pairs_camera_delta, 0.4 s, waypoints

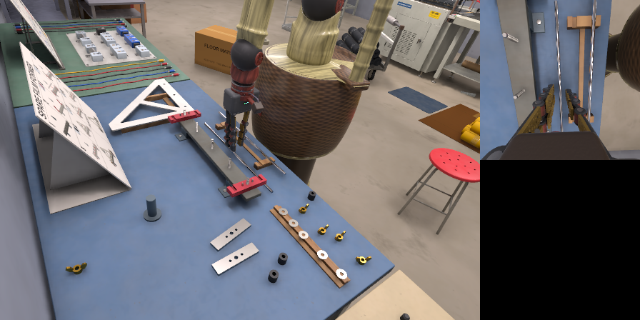R -13 -59 952, -11 76 64, 82 -29 49, 24. Base. Camera 605, 11 -77 -63

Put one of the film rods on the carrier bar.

position x=-2 y=+26 z=+20 rotation rx=-0.9 ry=-0.2 rz=+0.1 | base forward=+0 left=+0 turn_left=+0.0
